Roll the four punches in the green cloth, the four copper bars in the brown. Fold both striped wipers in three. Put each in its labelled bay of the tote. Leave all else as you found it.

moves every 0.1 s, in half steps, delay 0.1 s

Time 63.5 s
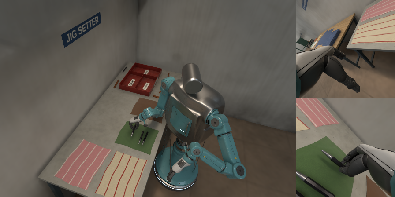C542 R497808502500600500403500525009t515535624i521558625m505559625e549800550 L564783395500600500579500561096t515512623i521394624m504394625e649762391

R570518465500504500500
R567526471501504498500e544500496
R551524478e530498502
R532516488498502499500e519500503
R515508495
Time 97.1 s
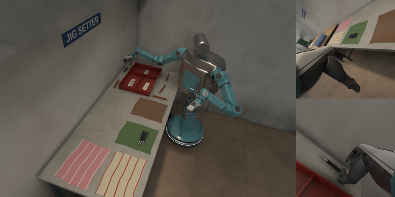C542 R464802738495600502407495536017t517523606i517567608m506543575e558774720 L606783524500600500579500561096t515512623i521394624m504394625e691762521

Rt500499500i500499500m500501500
R499500502t500501500i500499500
R497502500i500501500
R497502500i500501500
R496504502
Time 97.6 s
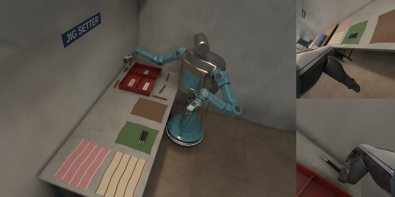C542 R463802738495600502407495536014t517526606i517567607m506544574e558773720 L606783524500600500579500561096t515512623i521394624m504394625e691762521

hold
R497502500
R497502500
R497504500
R496504502
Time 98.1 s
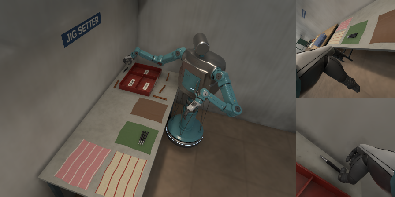C542 R462803738495600502407495536014t517527606i517567607m506544574e557773719 L606783524500600500579500561096t515512623i521394624m504394625e691762521

hold
hold
R499502502
hold
hold
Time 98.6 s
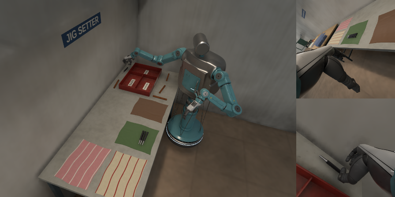C542 R462803738495600502407495536014t517527606i517567607m506544574e557773719 L606783524500600500579500561096t515512623i521394624m504394625e691762521

Rm500499500
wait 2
R500502500
R498506499
R497512500
R496516502
R494518500
R493518502
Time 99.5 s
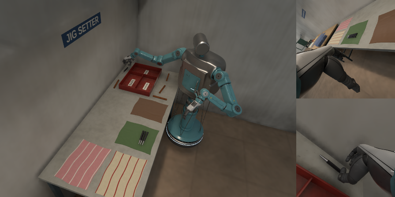C542 R461805739495600502407495536013t517527606i517567607m506543574e556773719 L606783524500600500579500561096t515512623i521394624m504394625e691762521

R495518503
R495518503502500501500
R494518500
R494518500
R494518500
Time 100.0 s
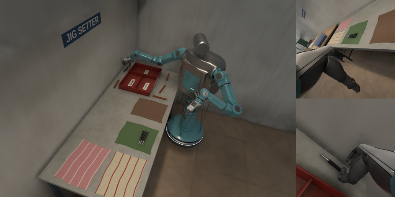C542 R460810739495600502407494536013t517527606i517567607m506543574e555773718 L606783524500600500579500561096t515512623i521394624m504394625e691762521

R496518502
R496514502
R497508500
hold
hold
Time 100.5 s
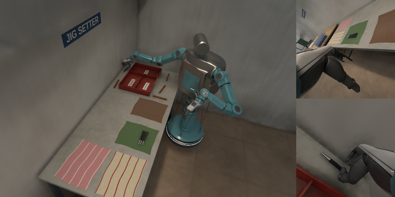C542 R459814739495600502407494536013t517527606i517567607m506543574e555773717 L606783524500600500579500561096t515512623i521394624m504394625e691762521

R500500500
R500502500
R499504502500500497500
R497508500
R497510500498500499500
R497512500498500499500
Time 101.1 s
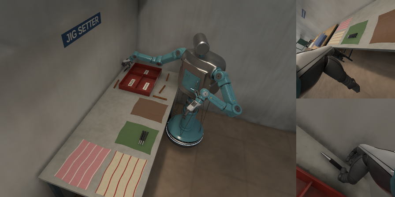C542 R458815739496600502407496536013t517527606i517567607m506543574e554772716 L606783524500600500579500561096t515512623i521394624m504394625e691762521

R497512500498500496500
R497510500
R497510500500500497500
R497512500500500497500
R496512502498500496500
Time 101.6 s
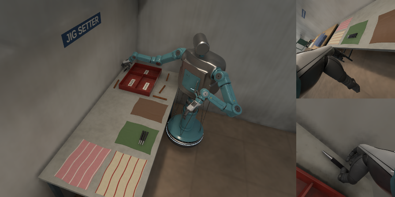C542 R458818739499600501407498536013t517527606i517567607m506543574e552771715 L606783524500600500579500561096t515512623i521394624m504394625e691762521

R497510500
R497506500
R498502499
hold
hold
hold
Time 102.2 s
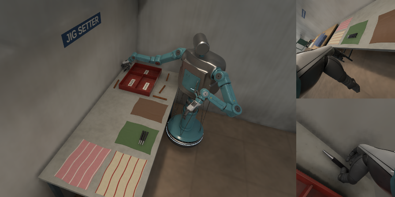C542 R457820739500600500407500536013t517527606i517567607m506543574e550770715 L606783524500600500579500561096t515512623i521394624m504394625e691762521

R500502500
R500506500
R500508500
R500508500
R500508500
R500508500
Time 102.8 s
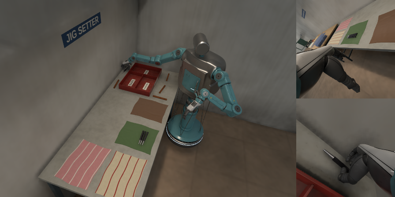C542 R457821739500600500407500536013t517527606i517567607m506543574e550770714 L606783524500600500579500561096t515512623i521394624m504394625e691762521

R500506500
R500506500
R500508500
R500508500
R500508500
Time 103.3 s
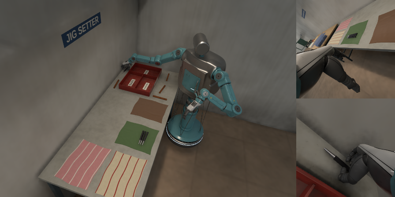C542 R457823739500600500407500536013t517527606i517567607m506543574e550770714 L606783524500600500579500561096t515512623i521394624m504394625e691762521

R500506500
R500508500
R500508500
R500508500
R500500500
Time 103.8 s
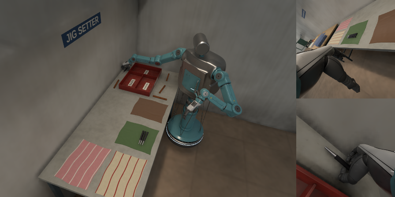C542 R457825739500600500407500536013t517527606i517567607m506543574e549770714 L606783524500600500579500561096t515512623i521394624m504394625e691762521

hold
Ri500500501
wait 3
Rt500502500i500498500
Rt500505500i500495500
hold
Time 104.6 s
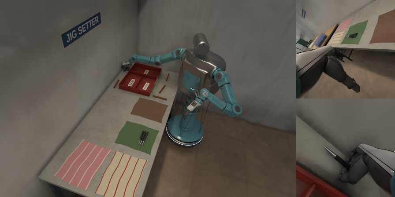C542 R457824739500600500407500536013t517527606i518566608m506543574e549770714 L606783524500600500579500561096t515512623i521394624m504394625e691762521

Ri500495500
Rt500502500i500495500
Ri500495500
Rt500497500i500495500
Rt500499500i500499500
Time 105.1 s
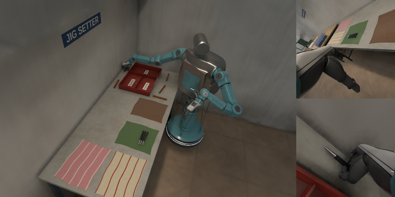C542 R457824739500600500407500536004t517532606i518559608m506543574e549770714 L606783524500600500579500561096t515512623i521394624m504394625e691762521

R501502498t501503498i501498498m500501499
Rt501507497i501496497m500500497
R500502500t501507497i501494497m500500497
Rm500500497
R500502500t500506498i501493497m500500497
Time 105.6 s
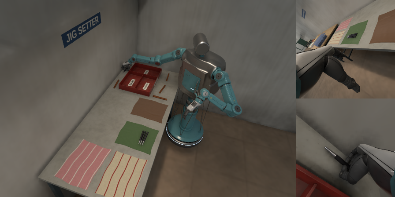C542 R457825739500600500407500536002t518533605i519557607m506543571e550770714 L606783524500600500579500561096t515512623i521394624m504394625e691762521

Rm500500497
Ri501494498m500500497
hold
R500504500m500500497
hold
Rm500500497
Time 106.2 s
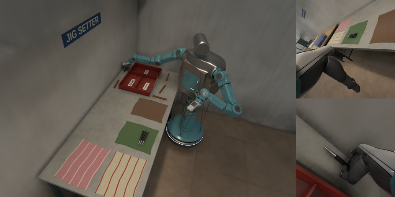C542 R457825739500600500407500536002t518534606i518557607m506543567e550770714 L606783524500600500579500561096t515512623i521394624m504394625e691762521

hold
hold
R500500500m500501499
R500498500
R500492500
R500486500i501493496m500501499
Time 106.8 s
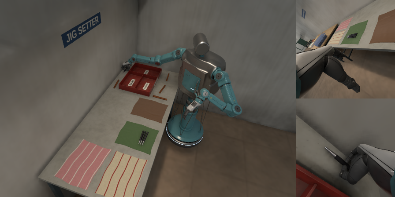C542 R457824739500600500407500536002t517534606i518558608m506544563e550770714 L606783524500600500579500561096t515512623i521394624m504394625e691762521

R500480500
R500480500
R500480500
R500480500
R502480501498500499500
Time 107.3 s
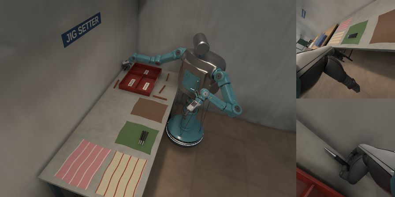C542 R457820739500600500407500536003t517534606i518558608m506545562e550770715 L606783524500600500579500561096t515512623i521394624m504394625e691762521

R500480500
R500480500
R500482500
R500486500
R500490500
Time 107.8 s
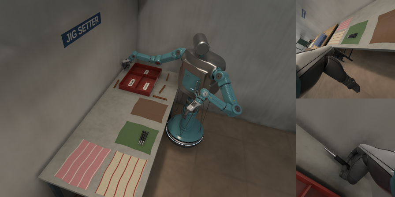C542 R457816739501600500407501536003t517534606i518558608m506545562e550769716 L606783524500600500579500561096t515512623i521394624m504394625e691762521

hold
hold
hold
R503490500
R507478498
